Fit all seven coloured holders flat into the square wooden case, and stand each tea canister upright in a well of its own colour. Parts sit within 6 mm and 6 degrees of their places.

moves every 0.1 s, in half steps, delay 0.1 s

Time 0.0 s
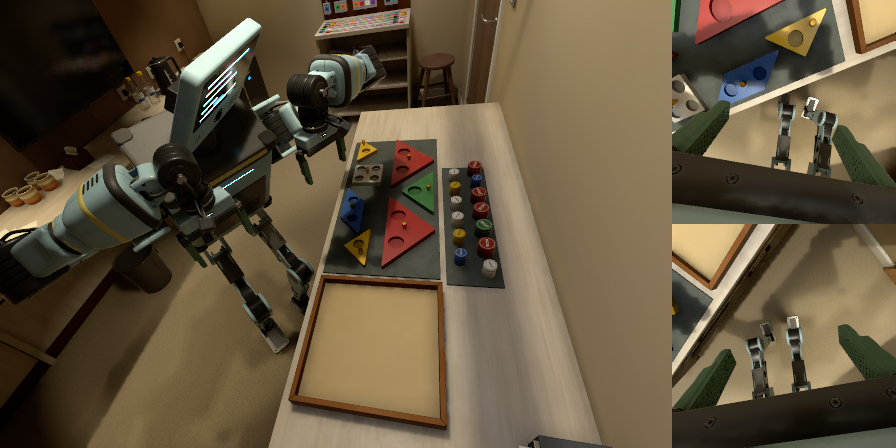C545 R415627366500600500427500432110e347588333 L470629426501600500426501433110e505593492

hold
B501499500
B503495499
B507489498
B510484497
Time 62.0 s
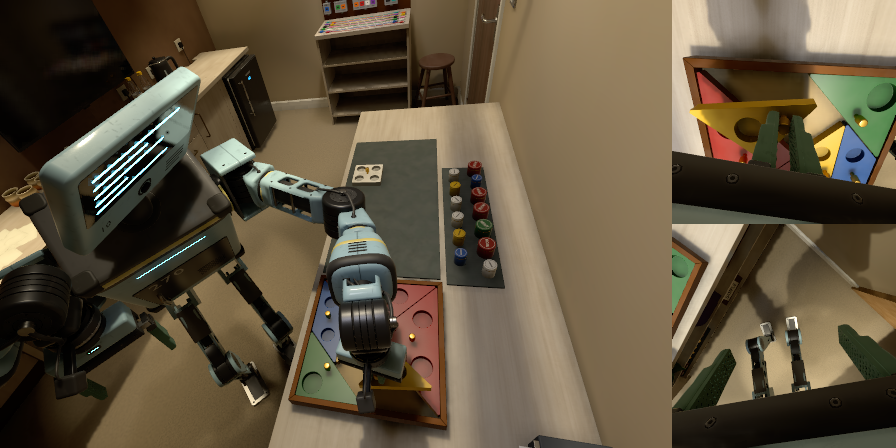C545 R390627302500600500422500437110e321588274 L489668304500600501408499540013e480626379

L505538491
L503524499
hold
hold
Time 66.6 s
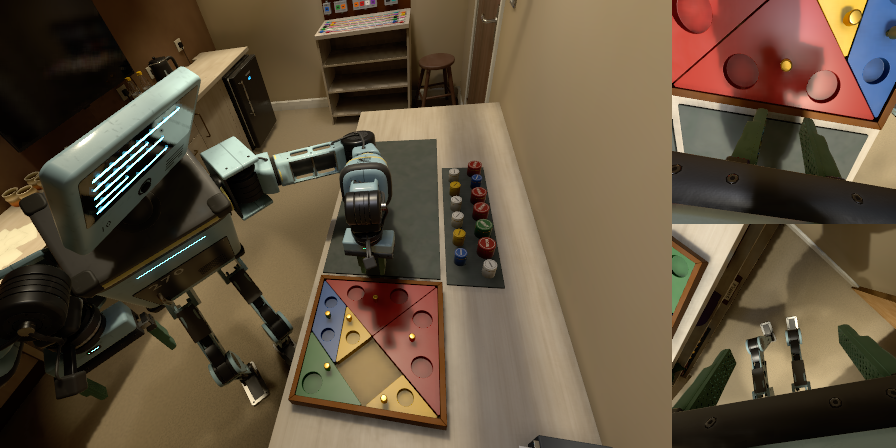C545 R390627302500600500422500437110e321588274 L493669373501600500403501524036e493630446

L505502608502490501500
L505500608502490501500
L505500605499490502500
L504500607500490500500
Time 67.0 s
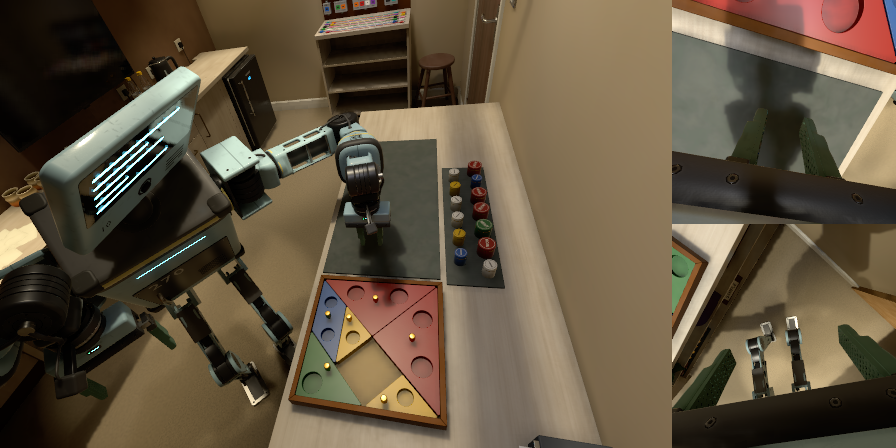C545 R390627302500600500422500437110e321588274 L494669397501600500401501516036e484627469

L504500607500490500500e426484590
L504500607500488500500
L505500605500488500500
L505502608502490501500
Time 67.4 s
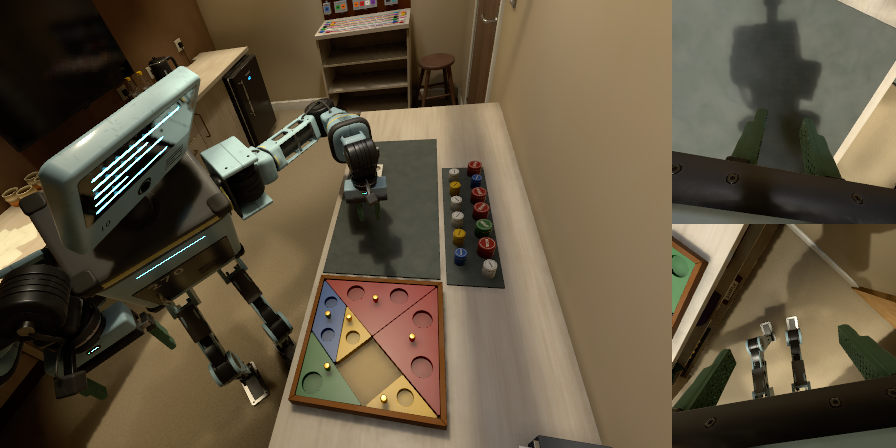C545 R390627302500600500422500437110e321588274 L494669420501600499400501507036e467623490

L504502607502490501500e416492554
L504500607500490500500e415496547
L505500605500490500500e420496538
L505500605502488501500e426496531
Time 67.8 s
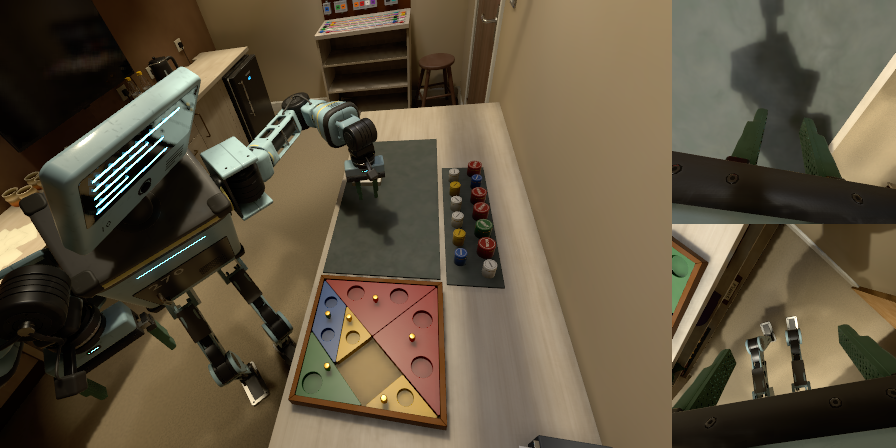C545 R390627302500600500422500437110e321588274 L495669444500600499400500500036e448620502

L504500607502488501500e429500525
L504500607501490498500e435502519
L505502605501490498500
L505502605500490500500
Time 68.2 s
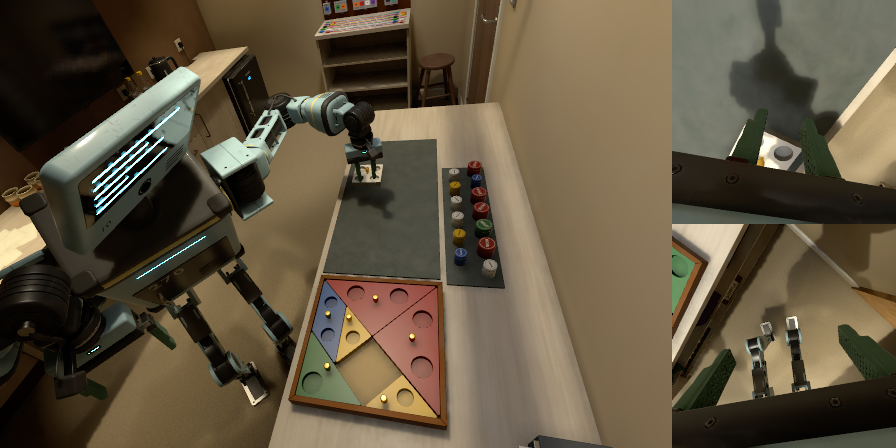C545 R390627302500600500422500437110e321588274 L496669467501600500400501491036e432620508

L504504602502490501500
L503512586503490499500e472508505
L502520572501488498500
L502530547500490500500
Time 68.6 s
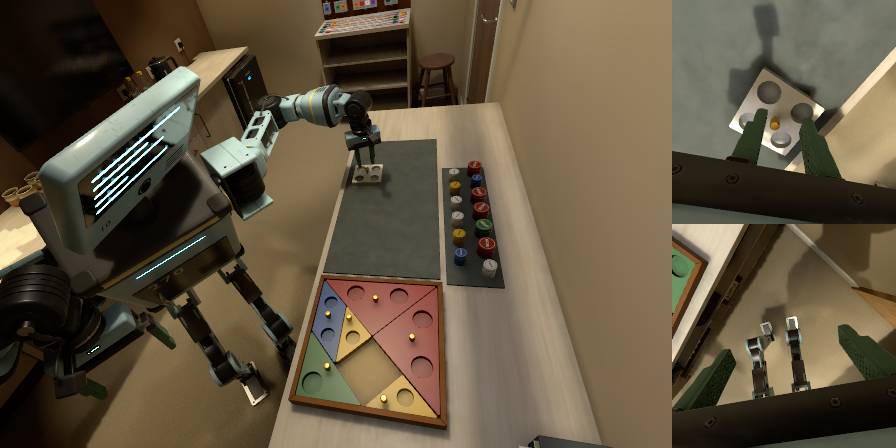C545 R390627302500600500422500437110e321588274 L496671488500600500401500484036e423620510

L502534526502494501500
L501522510
hold
hold
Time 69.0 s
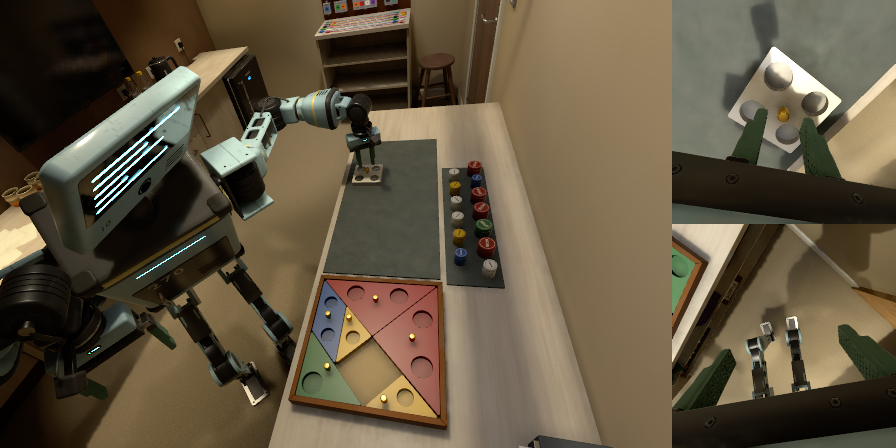C545 R390627302500600500422500437110e321588274 L497677493500600500402500480036e421622510

hold
L500512500
L502522501
L502524501
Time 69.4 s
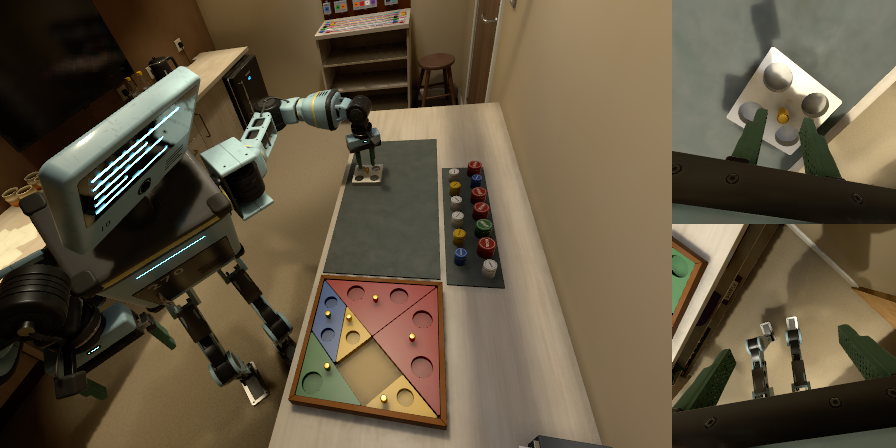C545 R390627302500600500422500437110e321588274 L497678493500600501402500480036e421622510

L500520500
L500516500
L500512500500498500464
hold
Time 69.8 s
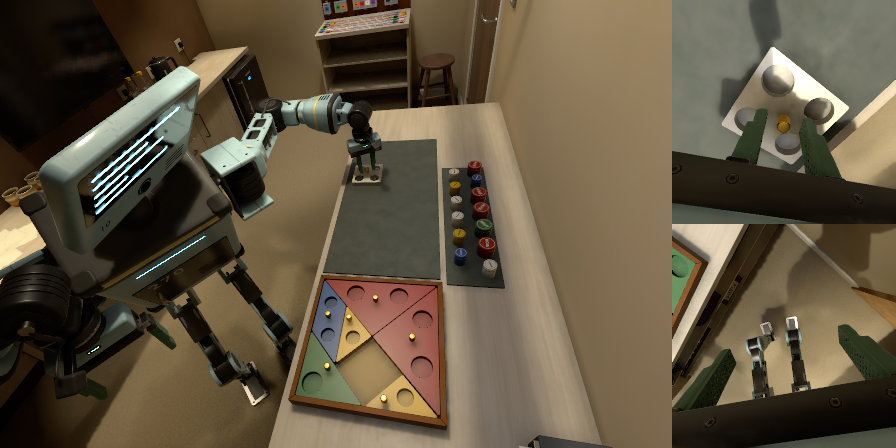C545 R390627302500600500422500437110e321588274 L497682493500600501402500480036e422623510

L500504500
hold
hold
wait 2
L500486500
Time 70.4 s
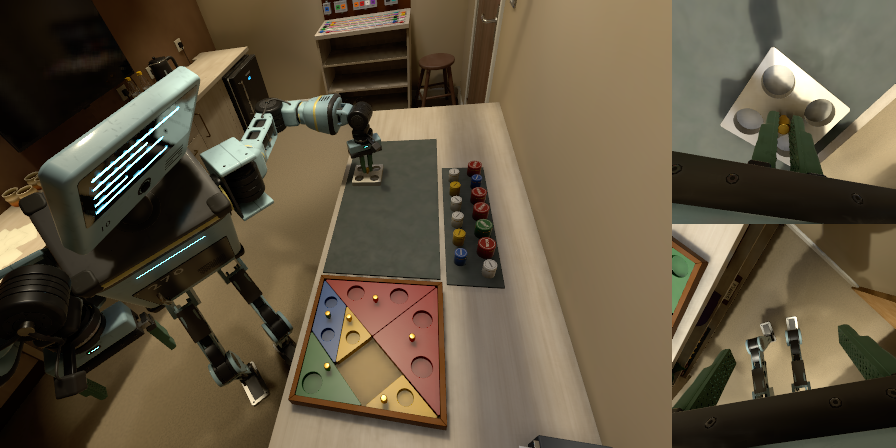C545 R390627302500600500422500437110e321588274 L497683493500600501402500479013e422624510

L500468500e496494500
L500450500e496490500
L498440495e503486499
L498440467500498500500
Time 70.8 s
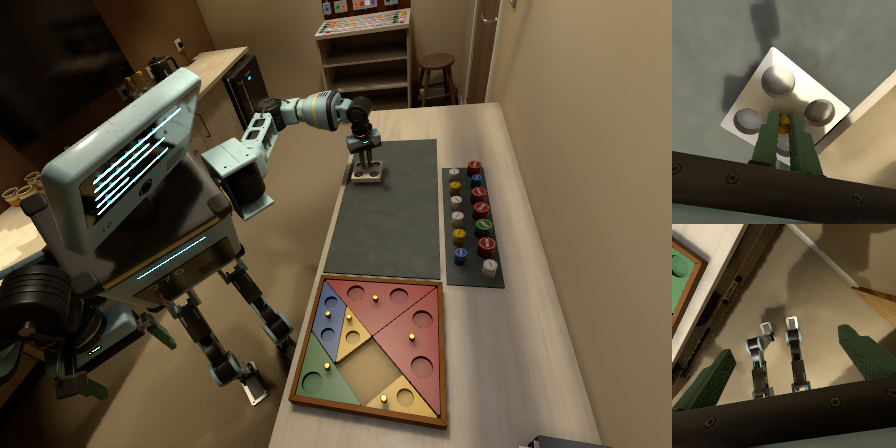C545 R390628302500600500422500437110e321589274 L497677493500600501402501479013e421622510

L497446435500494500500
L496466411500490500500
L495486400500488500500e536494492
L495496392499486502500e546500491
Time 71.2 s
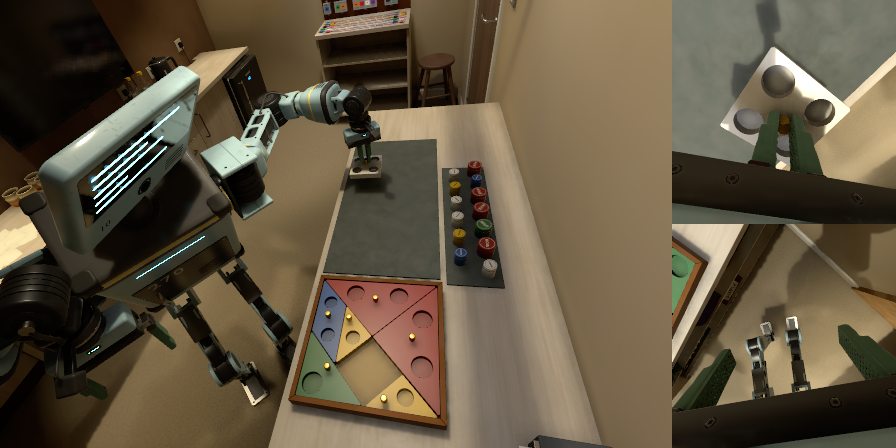C545 R390627302500600500422500437110e321588274 L496666481501600501403501475013e425618509

L495498392497486501500e552498487
L495498392497486501500e559496484
L493500396500486500500e567498477
L494500394500486500500e575500470
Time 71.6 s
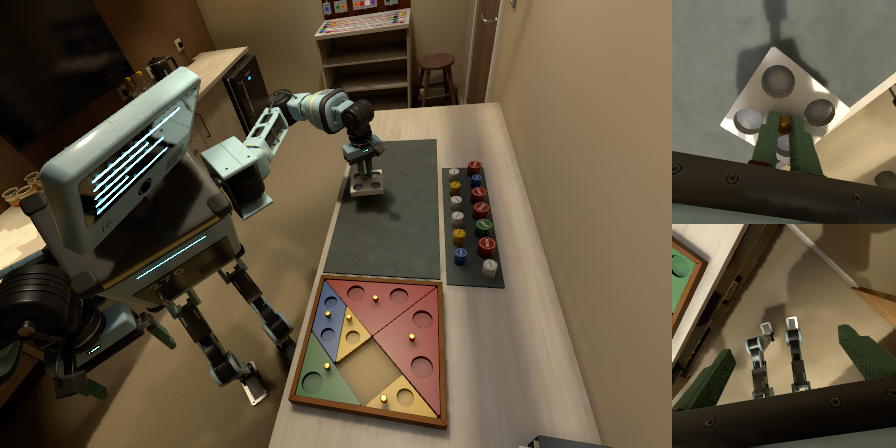C545 R390627302500600500422500437110e321588274 L495665454500600500407501463013e440617505

L494498394500486500500e576504469
L494498394499486502500e585508457
L494500394499488502500
L492500393500486500500
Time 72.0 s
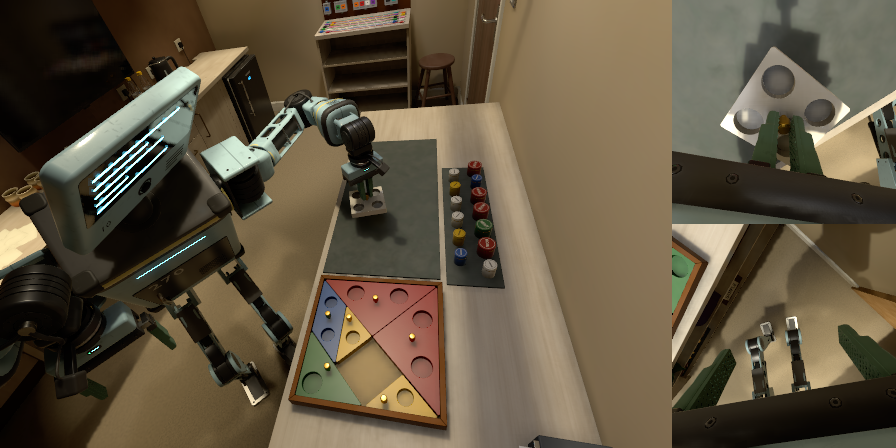C545 R390627302500600500422500437110e321588274 L493666431500600501411500454013e459619496

L491500395500486500500
L491498395498486499500
L492498393498486499500
L492498393500486500500
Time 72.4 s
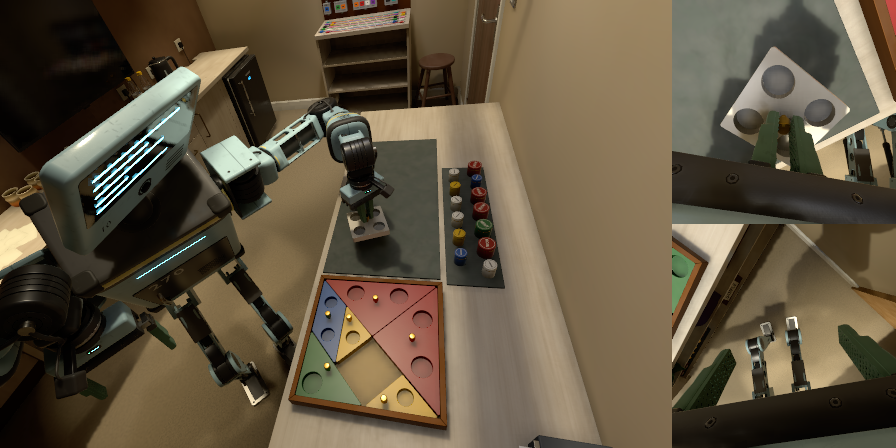C545 R390627302500600500422500437110e321588274 L492666411500600501416501446013e473622484

L493500396500486500500
L491500395500488500500
L489500394500488500500e547520392
L489500394500486500500
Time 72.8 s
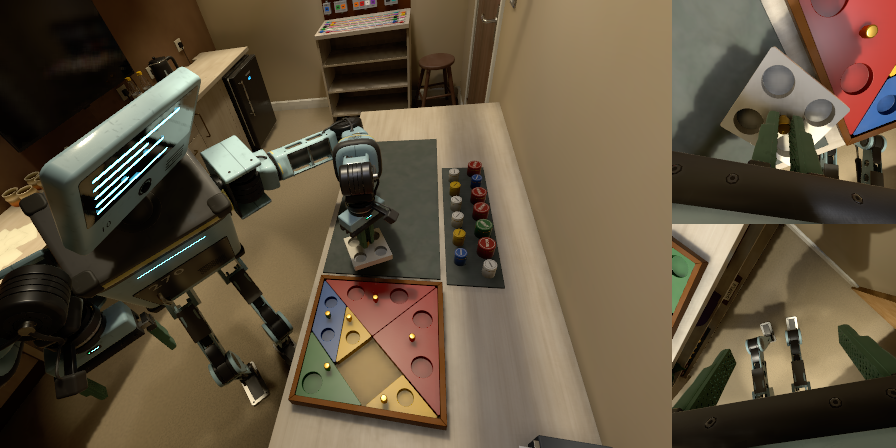C545 R390627302500600500422500437110e321588274 L490666387500600501422501438013e488629462

L491498395498486499500
L491498395498488499500
L491500395500488500500
L488500396500486500500e504486400
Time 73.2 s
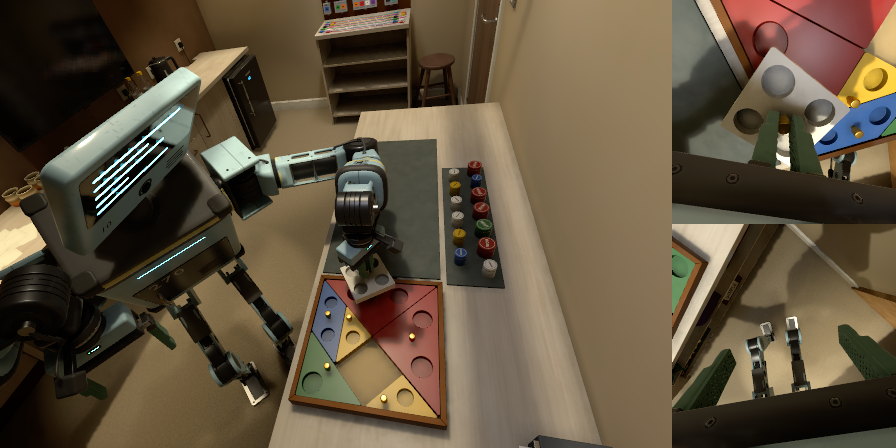C545 R390627302500600500422500437110e321589274 L488665364500600500429500430013e495632437

L488500396498486499500e497478401
L490498397498486499500e490488401
L490500397498486499500e484484400
L490500397498486499500e478474406
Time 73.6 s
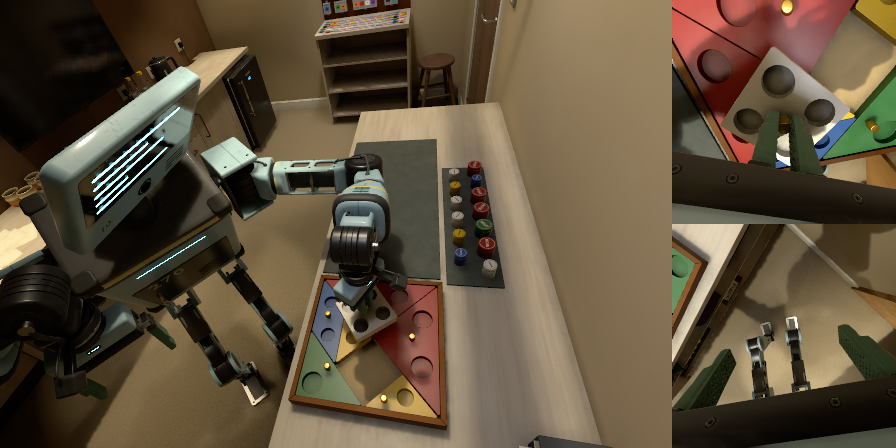C545 R390627302500600500422500437110e321588274 L486666341500600501437500423013e495630414

L491504404498488499500e473482411
L493518421498490499500e475498429
L496534445498492499500
L500538475
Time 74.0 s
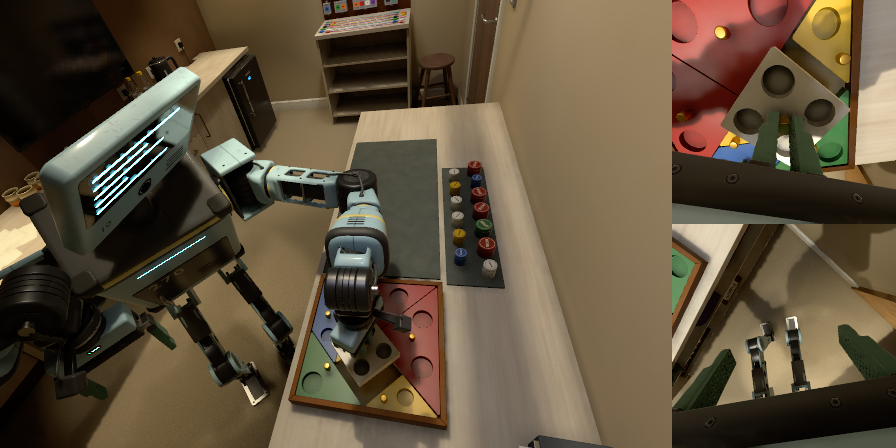C545 R390628302500600500422500437110e321589274 L484668320500600501444501417013e489627395

L501536494
L502522501
hold
hold
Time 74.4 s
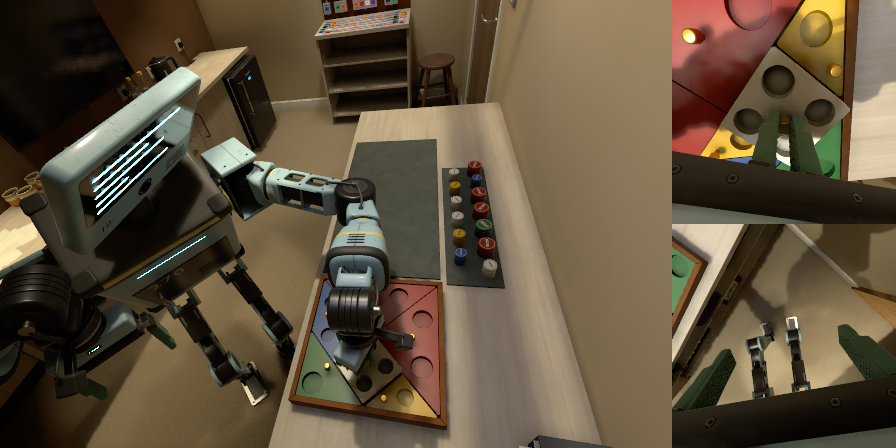C545 R390627302500600500422500437110e321588274 L484675316501600500446500416013e488630393

hold
L500500500
L500504500
L500510500
L500510500
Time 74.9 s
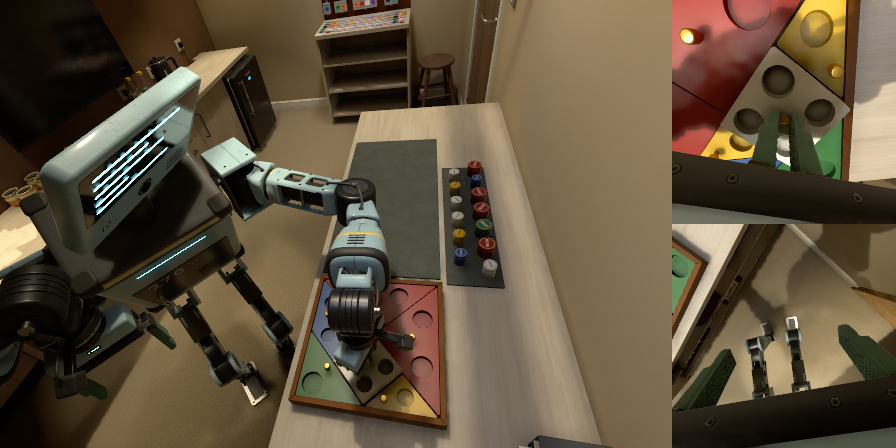C545 R390627302500600500422500437110e321588274 L484676316500600500446500416013e488630393

L500510500
L500510500
L500512500
L500510500
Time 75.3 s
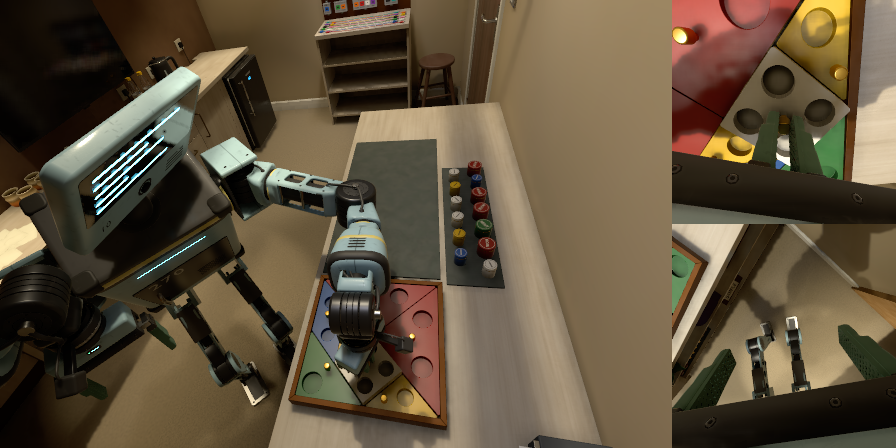C545 R390627302500600500422500437110e321588274 L484678316500600500446500416013e488632393

L500510500
L500510500
L500512500
L500510500
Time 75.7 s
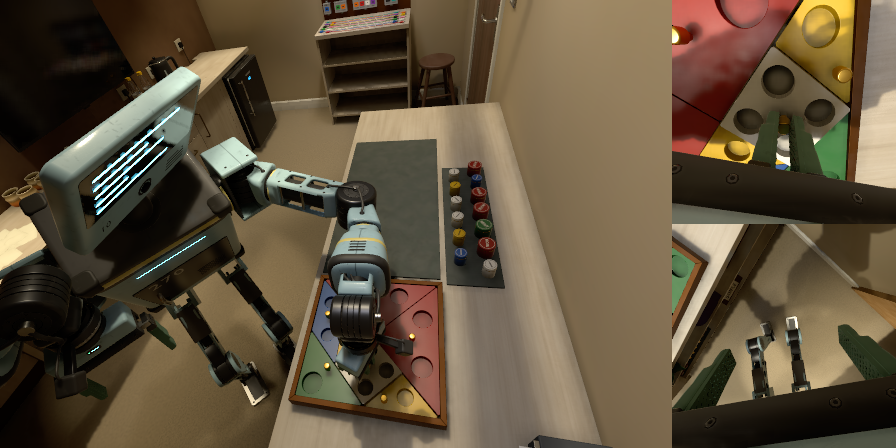C545 R390627302500600500422500437110e321588274 L484680316500600500446500416013e488633393

L500508500
L500506500
hold
hold
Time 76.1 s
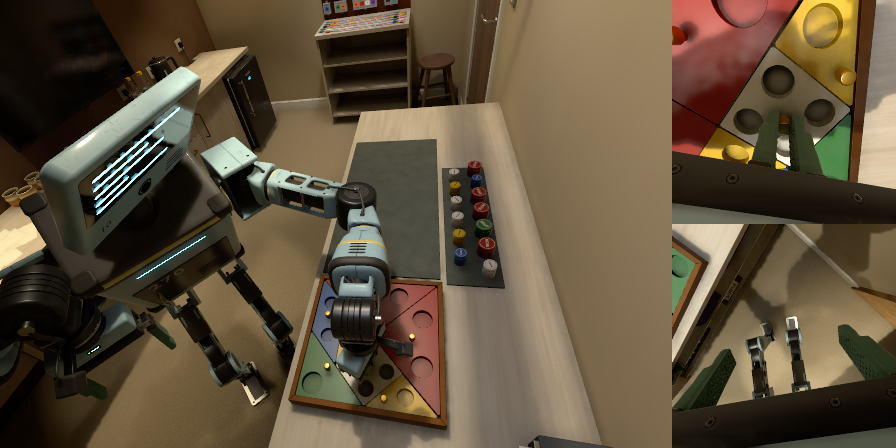C545 R390627302500600500422500437110e321588274 L484682316500600500446500416013e488634393

L500500500500498500514
hold
hold
hold
hold
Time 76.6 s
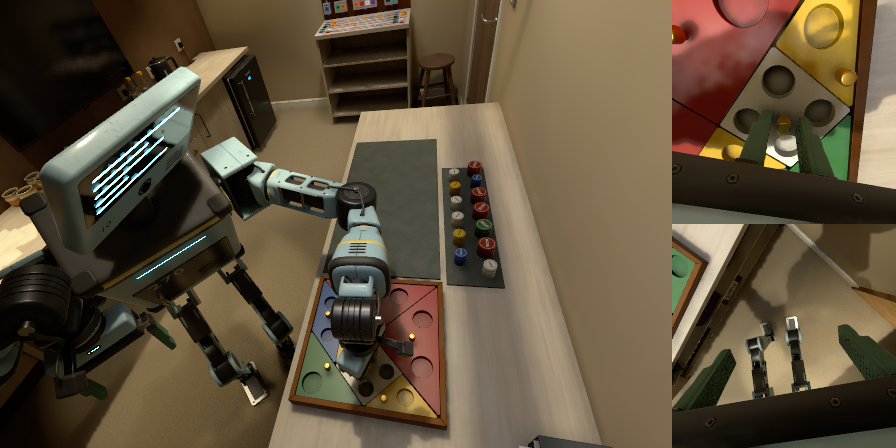C545 R390627302500600500422500437110e321588274 L484682316501600500446500416027e488634393

L500482500
L500464500
L500450500
L500444500e500468500
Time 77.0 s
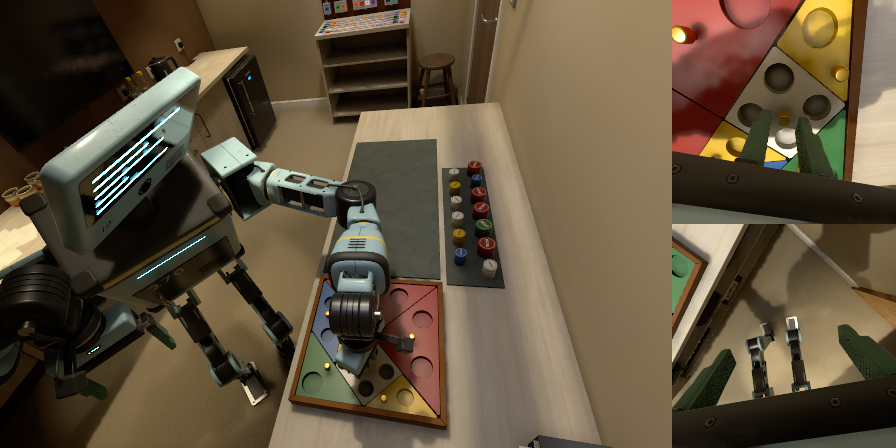C545 R390627302500600500422500437110e321588274 L484677316501600500446500416027e488632393

L500450500
L500464500
L499482502
L500494500
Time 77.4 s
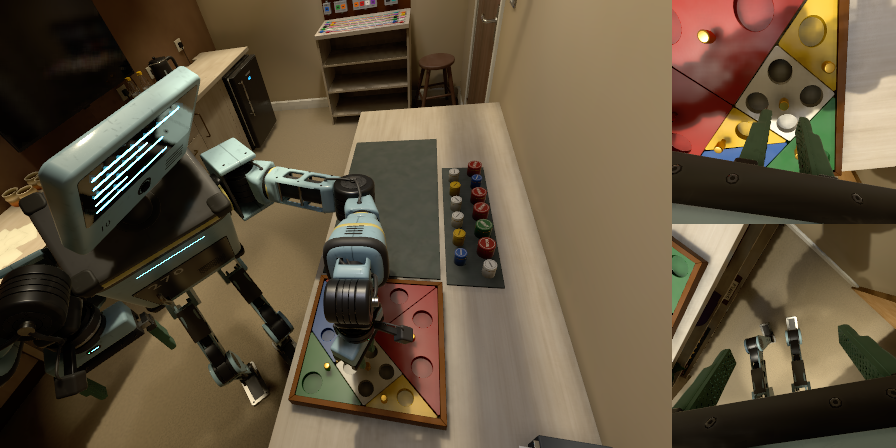C545 R390627302500600500422500437110e321588274 L484668316501600500446500416027e488627392

hold
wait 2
B500503498
B500509494
B501516490
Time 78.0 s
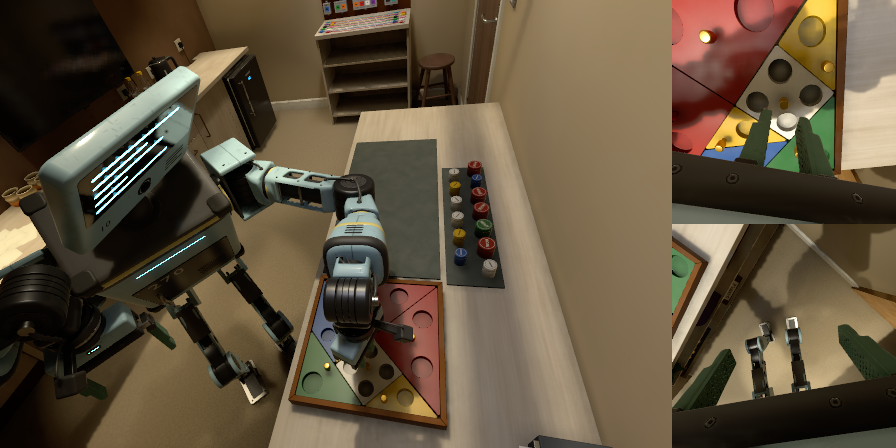C545 R390628302500600500422500437110e321588275 L484667316501600500446500416027e488626392

B502522486
B502526483
B502530481
B502533480
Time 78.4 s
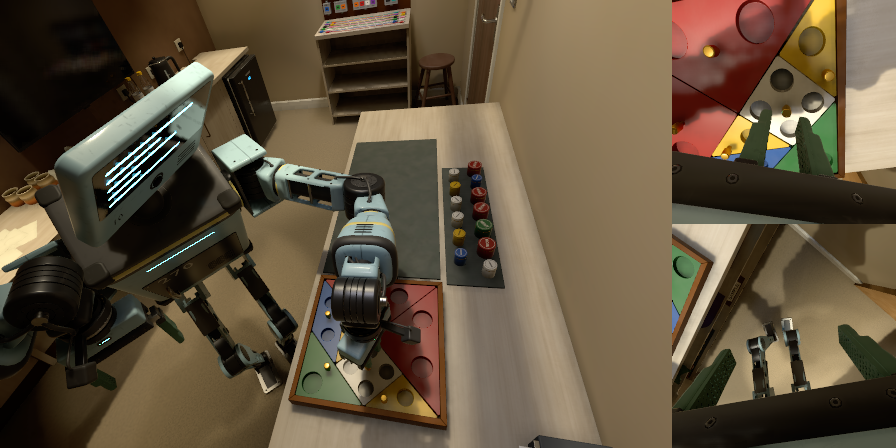C545 R393627306500600500420500440110e323588281 L488667316501600500443500418027e495627392

B503534479
B503534478
B503532478
B502530480
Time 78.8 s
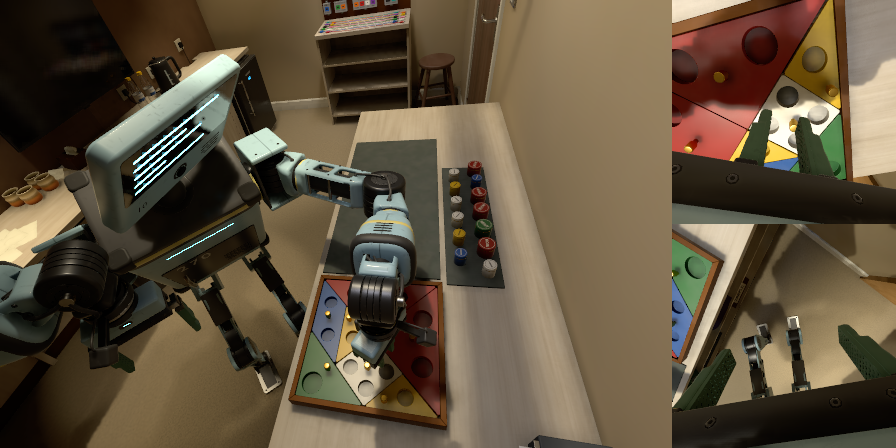C545 R400627312500600500416500446110e327588291 L494667316501600500438500422027e506627391

B502527483
B502522486
B501517489
B501512492
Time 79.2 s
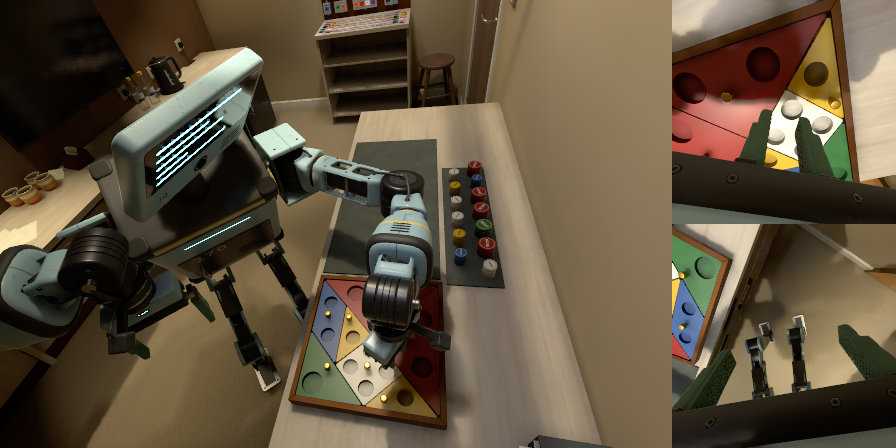C545 R405627316500600500413500450110e331588299 L499667315500600500434500425027e515627389

hold
hold
hold
hold
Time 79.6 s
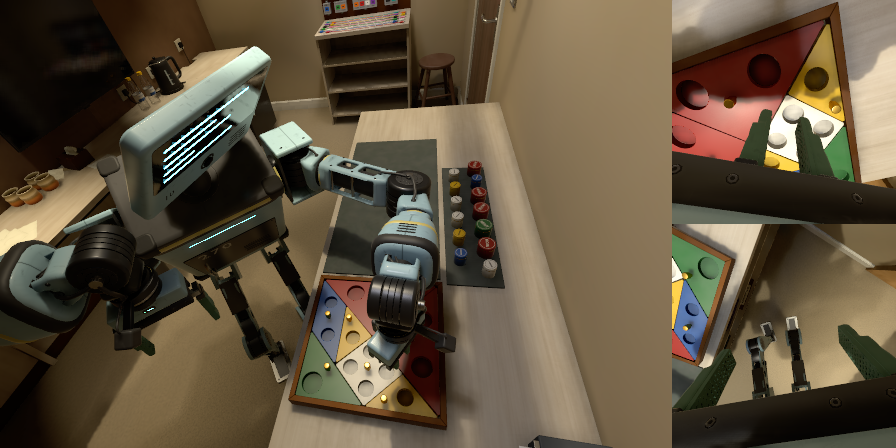C545 R406627317500600500413500451110e333588302 L501667314500600500432500426027e518627388

hold
L516500520
L532500542500502500520
L547500564
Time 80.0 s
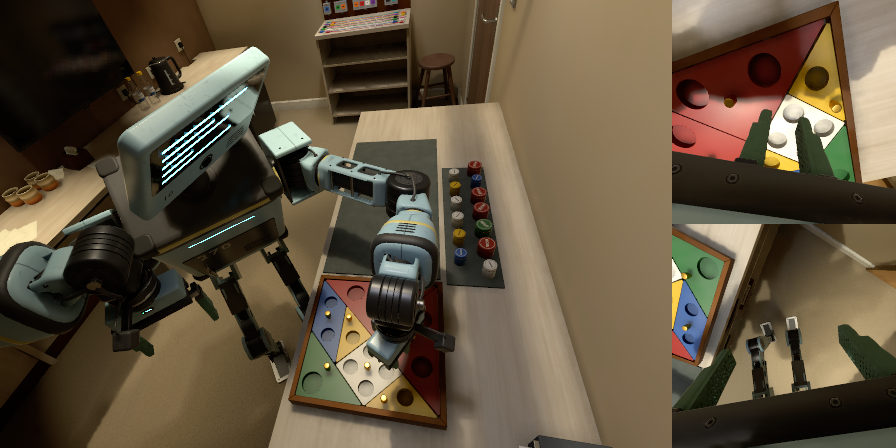C545 R406628317500600500413500451110e332588301 L501667316501600500432500426027e519627390

L556500578500502500500
L562500584500504500500
L564500587502504501500e535498592
L565502590
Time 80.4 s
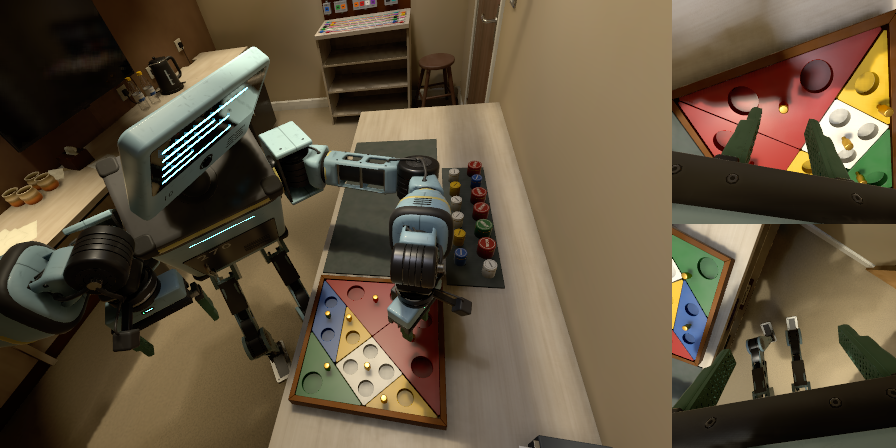C545 R406627317500600500413500451110e332588301 L513667332501600499431500428047e527628406

L566500588500502500500
L566500588500504500500
L564500587
L565500590502502501500
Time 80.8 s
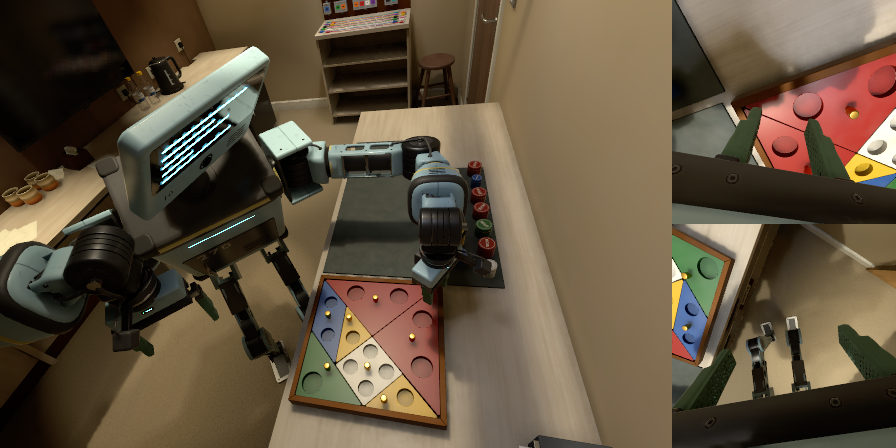C545 R406627317500600500413500451110e332588301 L528667352501600499429500429047e532628427

L565500590502504501500
L564502587
L563508584500502500500
L555518575500502500500
